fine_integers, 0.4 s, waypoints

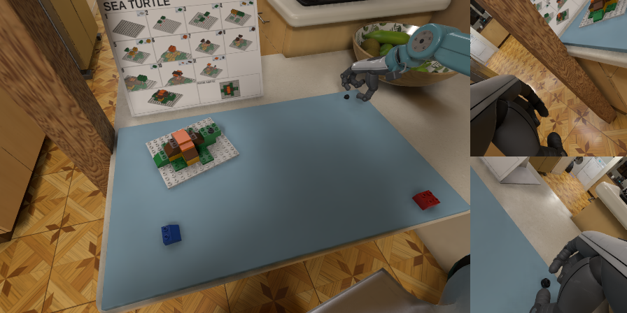R 570 -582 50, 0 0 -100, 100 7 0, 15, tips 17 25 106, 17 69 107, 6 43 74. L 429 381 135, 0 0 -100, -90 43 0, 16, tips 17 -25 107, 17 -69 108, 7 -43 74. Base. Head -24 52. Camera 199 -31 471, 56 -25 -79, -41 -91 0
56956,-58171,4988,21376,22993,29,1545,1681,2544,10609,1720,6869,10726,605,4309,7423,42936,38065,13514,16813,-26504,8,1562,1677,-2531,10662,1709,-6880,10800,662,-4306,7366,0,0,0,-4188,9091

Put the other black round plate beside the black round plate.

59181,-59375,2919,21371,22998,22,1583,1674,2505,10606,1723,6859,10714,604,4306,7430,42937,38065,13500,16812,-26503,5,1545,1669,-2555,10652,1677,-6893,10804,665,-4324,7297,-13,3,1,-4188,9086
